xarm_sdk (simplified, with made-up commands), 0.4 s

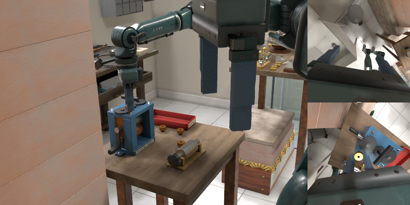R 542 -273 172, 0 0 -100, 8 -100 0, 25. L 455 382 414, 0 0 -100, 0 -100 0, 110. Base. Camera 577 769 561, -10 -93 -35, -99 12 -4
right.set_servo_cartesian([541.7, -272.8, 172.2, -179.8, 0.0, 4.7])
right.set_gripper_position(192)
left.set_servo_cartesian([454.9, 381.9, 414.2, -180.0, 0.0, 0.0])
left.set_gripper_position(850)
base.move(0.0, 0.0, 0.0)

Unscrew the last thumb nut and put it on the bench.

right.set_servo_cartesian([512.5, -251.5, 176.1, -179.7, -0.2, -10.5])
right.set_gripper_position(0)
left.set_servo_cartesian([454.7, 382.0, 414.2, -180.0, 0.0, 0.0])
